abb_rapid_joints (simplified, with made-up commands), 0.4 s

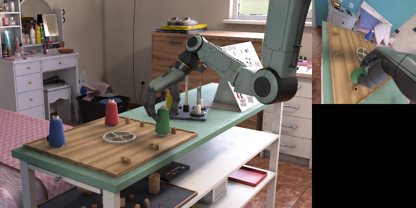R joints 22 -1 110 33 -91 -60, 495 -35 84, 1 0 -100, 71 70 0, 35, tips 20 27 149, 31 81 150, 9 82 150, -13 49 71. Torso joints 752. Base. Camera -245 1083 464, 55 -80 -25, -82 -57 1
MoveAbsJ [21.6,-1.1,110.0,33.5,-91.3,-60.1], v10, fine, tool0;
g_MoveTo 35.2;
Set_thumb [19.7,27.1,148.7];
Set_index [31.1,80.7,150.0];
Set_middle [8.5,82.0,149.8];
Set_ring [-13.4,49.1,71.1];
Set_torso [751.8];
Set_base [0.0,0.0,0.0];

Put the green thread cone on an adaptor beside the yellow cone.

MoveAbsJ [24.2,3.9,112.8,34.7,-98.2,-56.9], v200, fine, tool0;
g_MoveTo 20.8;
Set_thumb [20.5,40.3,146.1];
Set_index [30.0,72.9,148.0];
Set_middle [8.4,76.5,148.3];
Set_ring [-13.4,49.5,69.1];
